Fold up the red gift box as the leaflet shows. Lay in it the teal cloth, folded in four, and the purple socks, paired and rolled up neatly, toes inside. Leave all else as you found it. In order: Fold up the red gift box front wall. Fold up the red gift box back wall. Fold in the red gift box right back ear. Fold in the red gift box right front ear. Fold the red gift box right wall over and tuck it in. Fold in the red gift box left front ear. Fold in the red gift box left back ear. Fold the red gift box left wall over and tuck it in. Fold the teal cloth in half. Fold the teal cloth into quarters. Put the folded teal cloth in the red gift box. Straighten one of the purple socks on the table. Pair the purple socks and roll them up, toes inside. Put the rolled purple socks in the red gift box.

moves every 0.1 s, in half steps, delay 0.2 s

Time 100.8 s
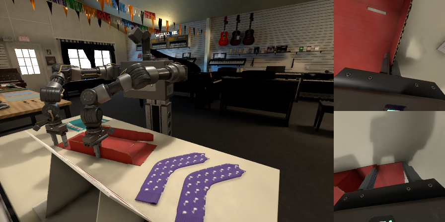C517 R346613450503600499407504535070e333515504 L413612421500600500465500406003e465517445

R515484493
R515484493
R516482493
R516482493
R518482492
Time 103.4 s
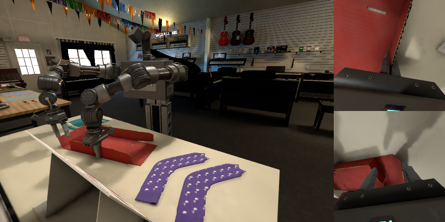C517 R355597447518598494408519534069e331507508 L414612421500600500465500406003e465517445

R526496490498500496500
R528498489498500496500
R526500490498500495500
R525502491498500490500
R524502489497500488500
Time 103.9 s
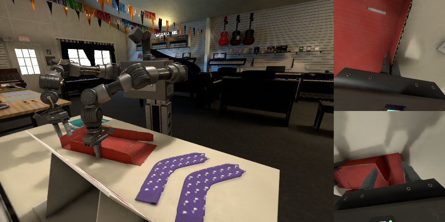C517 R360595445521597492408522534069e332507507 L413612421500600500465500406003e465517445

R524504489497500488500
R522508490495500489500
R519510494495500489500
R517512494496500491500
R515516493499500492500
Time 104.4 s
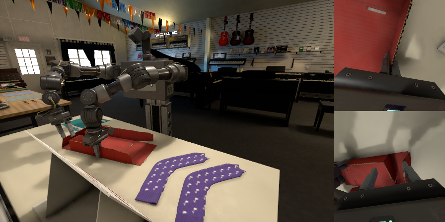C517 R366596443529595489411531533068e331510508 L413612421500600500465500406003e465517445

R515518493499500492500
R513518494
R509516496498500495500
R507516497
R507516497
